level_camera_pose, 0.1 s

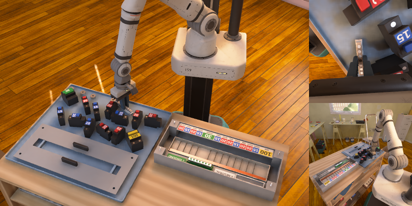R -155 1173 1245, 0 100 -1, -72 0 -70, 11. Base. Camera 2003, -1 68 73, 100 2 0
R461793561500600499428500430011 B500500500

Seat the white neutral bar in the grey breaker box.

R461793561500600499428500430000
